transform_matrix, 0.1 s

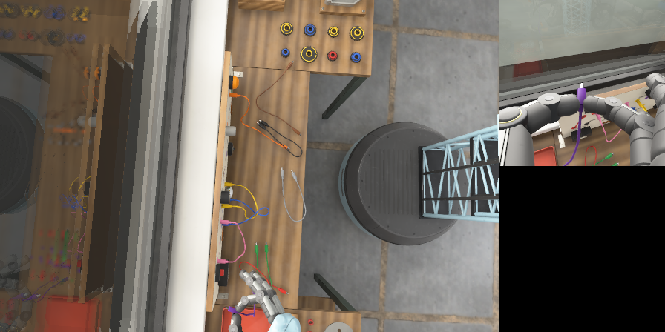R 812 391 395, 83 -34 -44, -38 -93 0, 4, tips 0 -15 159, 30 94 176, 0 12 162, -30 94 176. Base. Camera 793 118 1467, 0 -9 -100, -100 -3 1
matrix: 0.407 -0.377 0.832 0.812 -0.165 -0.926 -0.340 0.391 0.898 0.001 -0.439 0.395; gripper: 0.004; thumb: 0.000 -0.015 0.159; index: 0.030 0.094 0.176; middle: 0.000 0.012 0.162; ring: -0.030 0.094 0.176
base: 0.000 0.000 0.000

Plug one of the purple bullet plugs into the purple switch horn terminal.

matrix: 0.407 -0.377 0.832 0.812 -0.165 -0.926 -0.339 0.391 0.898 0.001 -0.439 0.395; gripper: 0.000; thumb: 0.000 -0.005 0.153; middle: 0.000 -0.006 0.151
